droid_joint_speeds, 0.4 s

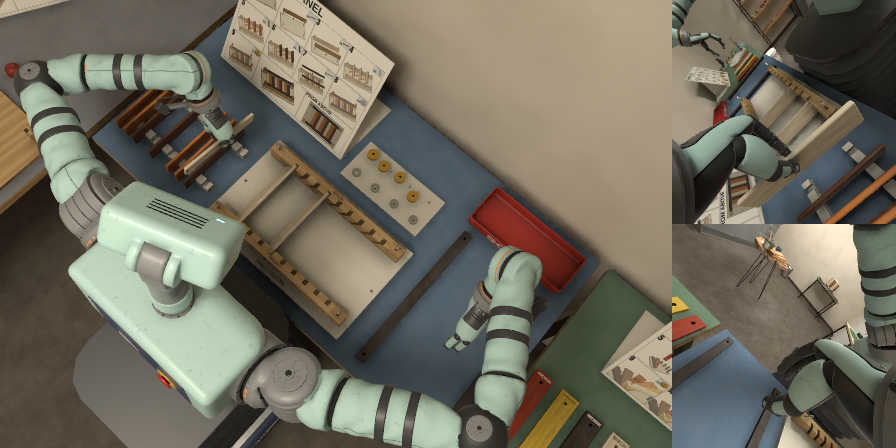R joints 91 89 -87 100 -120 149 -31, 362 -400 1048, 0 0 -100, -100 0 0, 35, tips 13 15 104, 18 63 105, 3 63 106. L joints 35 83 -27 125 131 -85 -20, 351 259 976, -1 13 -99, 0 99 13, 0, tips 12 -30 105, 14 -46 106, 6 -37 55. Torso joints 259. Base. Camera 5 -306 2305, 27 18 -95, 67 -74 5

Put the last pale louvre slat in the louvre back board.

[0.00, 0.00, 0.00, 0.01, 0.00, 0.00, 0.00, 0.56, 0.000, 0.000, 0.000, 0.000, 0.000, 0.000, 0.000, 0.000, 0.000, 0.92, -0.71, -0.75, 0.17, -0.52, -0.33, 1.21, 1.00, 0.003, -0.001, 0.000, 0.000, 0.000, 0.000, 0.000, 0.000, 0.000, 0.000, 0.000, 0.000, 0.000]
